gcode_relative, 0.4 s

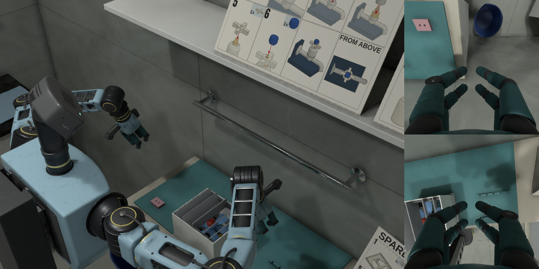R 439 -337 191, 28 3 -96, -14 -99 -7, 13, tips 18 -15 131, 19 14 131, -19 14 131, -19 -14 131. L 447 236 180, 34 0 -94, 1 100 0, 14, tips 19 15 131, 19 -15 131, -19 -15 131, -19 15 131. Camera -334 -983 1264, 53 60 -60, 72 -69 -5

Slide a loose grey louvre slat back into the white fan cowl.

T1 G91 G1 X20.9 Y-33.3 Z9.9 A-3.3 B-2.6 C-3.6 S12.8
T2 G91 G1 X0.0 Y0.0 Z0.0 A0.0 B0.0 C0.0 S14.0
